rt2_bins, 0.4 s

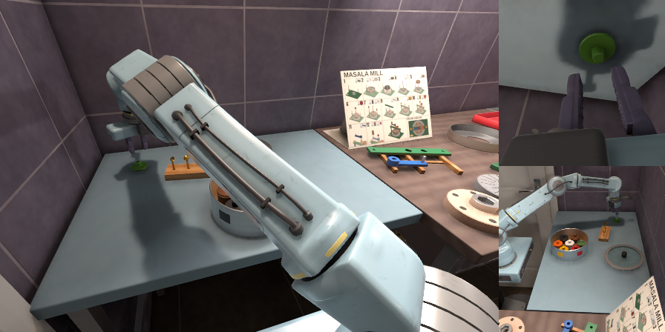R 705 326 81, 13 8 -99, -51 86 0, 28. Camera 17 188 402, 81 -24 -53, -28 -96 0

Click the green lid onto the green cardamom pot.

0 137 139 107 125 131 121 157
